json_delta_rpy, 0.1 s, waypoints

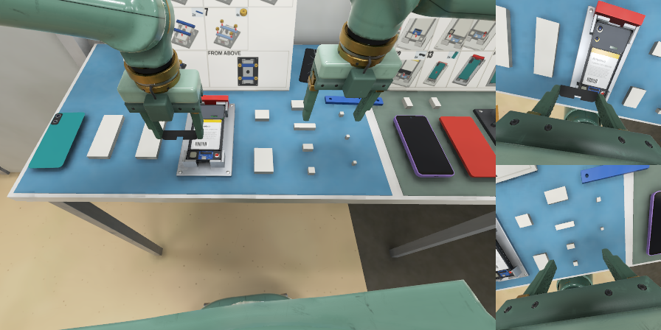R 461 -196 934, -1 0 -100, -11 -99 0, 86. L 466 92 912, 0 1 -100, -10 -99 -1, 67. Base. Camera 176 -7 1257, 51 -5 -86, -11 -99 0

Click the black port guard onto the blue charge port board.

{"right": {"position": {"x": -0.1, "y": 0.2, "z": 0.0}, "rotation": {"roll": 0.0, "pitch": -0.3, "yaw": 0.1}}, "left": {"position": {"x": -13.1, "y": -39.0, "z": -33.3}, "rotation": {"roll": -0.5, "pitch": 0.1, "yaw": 0.0}, "grip": 0.58}, "base": {"forward": 0.0, "left": 0.5, "turn_left": 0.0}}
